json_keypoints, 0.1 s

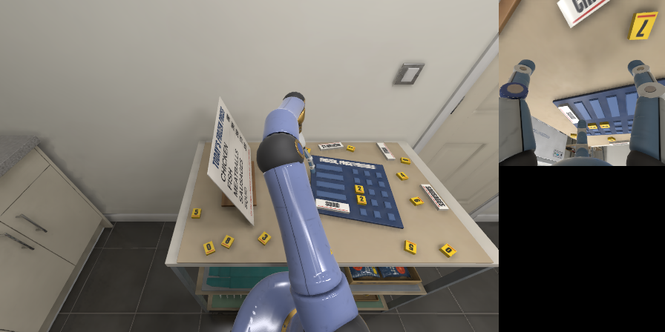R 603 -14 99, -16 -11 -98, 47 -88 2, 142, tips 0 -83 147, 71 41 146, -70 41 147. Base. Camera 21 152 681, 70 1 -71, 1 -100 0
{"arm": {"points": [621.8, -1.2, 217.0, 565.3, 57.4, 97.2, 640.8, -86.0, 101.2], "thumb": [0.0, -82.6, 146.6], "index": [70.5, 40.8, 146.5], "middle": [-70.5, 41.0, 146.7]}, "base": [0.0, 0.0, 0.000]}

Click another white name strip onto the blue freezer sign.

{"arm": {"points": [658.3, 40.0, 205.1, 593.1, 77.1, 81.2, 708.8, -35.8, 92.5], "thumb": [0.0, -83.2, 146.4], "index": [70.6, 40.8, 146.4], "middle": [-70.6, 41.1, 146.6]}}
